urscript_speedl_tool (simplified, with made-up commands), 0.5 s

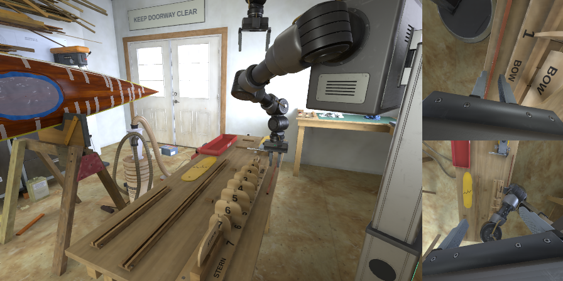R 192 -146 1013, 0 100 0, 100 0 -5, 110. L 320 400 960, 0 100 0, -92 0 39, 25. Base. Camera 455, 0 28 96, 100 0 0

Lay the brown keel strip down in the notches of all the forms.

right: speedl(in_tool([0.000, 0.000, 0.000, 0.00, 0.00, 0.00]), a=5)
right: rq_move(0)
left: speedl(in_tool([0.000, -0.002, 0.017, 0.00, 0.00, 0.00]), a=5)
left: rq_move(197)
set_base([0.000, 0.000, 0.000])
